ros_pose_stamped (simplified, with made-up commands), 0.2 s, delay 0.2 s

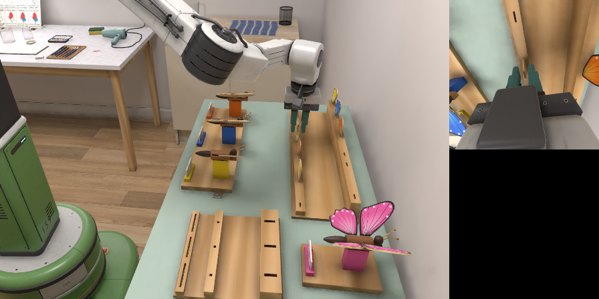R 821 46 71, 0 8 -100, 99 -12 -1, 20. Base. Camera 630 -910 638, -2 83 -56, 100 2 -2
pose: {position: {x: 0.8212, y: 0.0456, z: 0.0706}, orientation: {x: -0.747, y: -0.664, z: -0.027, w: 0.028}}
gripper: {position: 0.0197}
base: {forward: 0.0000, left: 0.0000, turn_left: 0.000}

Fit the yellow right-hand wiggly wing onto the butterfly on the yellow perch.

pose: {position: {x: 0.8211, y: 0.0458, z: 0.0706}, orientation: {x: -0.747, y: -0.664, z: -0.027, w: 0.028}}
gripper: {position: 0.0000}
